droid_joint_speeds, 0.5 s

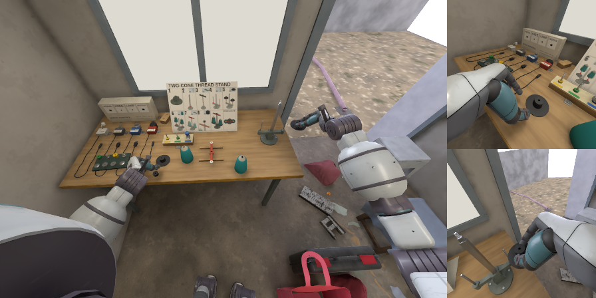R joints 37 37 -25 95 29 -53 75, 815 -254 190, 36 56 -74, 84 -54 0, 13, tips 22 34 153, 23 80 155, 9 56 78. L joints -15 34 5 121 -8 -64 110, 494 469 56, 58 -16 -80, -27 -96 0, 26, tips 21 -26 153, 22 -90 155, 9 -55 92. Torso joints 558. Base. Camera 117 15 752, 61 13 -78, 20 -98 0

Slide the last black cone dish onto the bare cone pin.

[0.02, 0.00, 0.00, -0.05, 0.01, 0.01, -0.02, 1.00, 0.000, 0.000, 0.000, 0.000, 0.000, 0.000, 0.000, 0.000, 0.000, 0.00, 0.00, 0.00, 0.00, 0.00, 0.00, 0.00, 0.78, 0.000, 0.000, 0.000, 0.000, 0.000, 0.000, 0.000, 0.000, 0.000, 0.000, 0.000, 0.000, 0.000]
